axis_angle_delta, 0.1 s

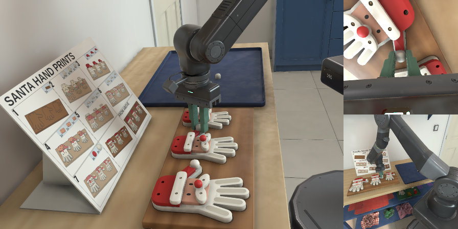R 643 74 49, 0 0 -100, 59 -81 0, 20. Base. Camera 837 841 497, -14 -88 -46, -97 21 -10

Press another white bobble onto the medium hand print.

position: 0.0 0.0 0.0; gripper: 1.4
base: 0.0 0.0 0.0
